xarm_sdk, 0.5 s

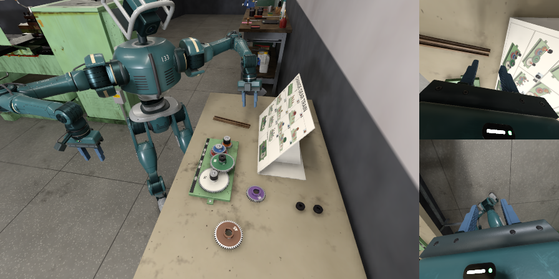R 310 -330 112, 0 0 -100, -52 -85 0, 50. L 288 415 116, 28 -8 -96, 74 65 16, 46. Base. Camera 1025 -161 687, -68 32 -66, 44 90 -3
right.set_servo_cartesian([309.8, -329.7, 111.5, -179.9, 0.0, -31.4])
right.set_gripper_position(389)
left.set_servo_cartesian([287.9, 414.5, 115.8, 170.4, 14.0, 129.2])
left.set_gripper_position(359)
base.move(0.0, 0.0, 0.0)

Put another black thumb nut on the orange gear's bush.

right.set_servo_cartesian([310.1, -330.0, 111.4, -180.0, -0.1, -31.4])
left.set_servo_cartesian([246.2, 539.2, 116.8, 179.6, 23.8, 163.6])
base.move(0.0, 0.1, 0.0)
